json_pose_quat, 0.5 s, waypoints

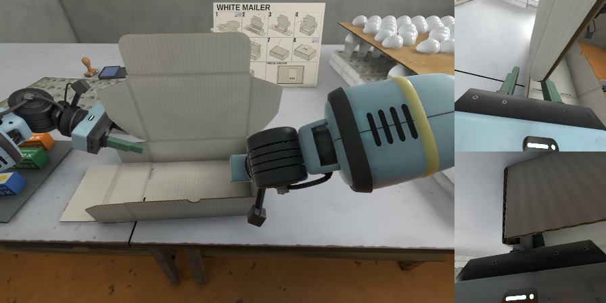R 558 -18 781, 57 9 -82, -16 99 0, 9. L 590 250 829, 12 -91 -41, -99 -14 1, 45. Base. Head 6 44. Camera 243 8 1150, 72 8 -69, 10 -99 0
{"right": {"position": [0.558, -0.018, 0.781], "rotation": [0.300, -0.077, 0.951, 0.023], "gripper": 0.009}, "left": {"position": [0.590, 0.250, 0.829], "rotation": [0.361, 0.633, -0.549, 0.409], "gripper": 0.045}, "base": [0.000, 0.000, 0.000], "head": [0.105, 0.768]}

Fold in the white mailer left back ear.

{"right": {"position": [0.559, -0.017, 0.777], "rotation": [0.300, -0.076, 0.950, 0.023], "gripper": 0.000}, "left": {"position": [0.563, 0.288, 0.808], "rotation": [0.271, 0.679, -0.585, 0.351]}}
